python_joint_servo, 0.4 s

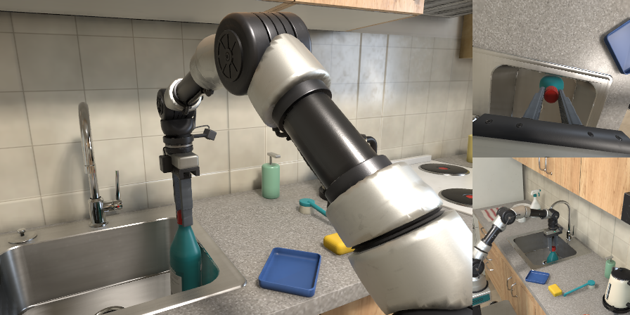R joints -13 40 -9 69 5 71 91, 618 76 83, 1 -1 -100, -100 -5 -1, 35. Torso joints 157. Camera -97 255 392, 89 -40 -22, -41 -91 -2
arm.servo_j([-0.219, 0.698, -0.149, 1.197, 0.087, 1.246, 1.595])
arm.gripper.move(0.035)
torso.move(0.157)

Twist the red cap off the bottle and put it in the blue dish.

arm.servo_j([-0.083, 0.703, 0.105, 1.192, -0.071, 1.248, 0.659])
arm.gripper.move(0.000)
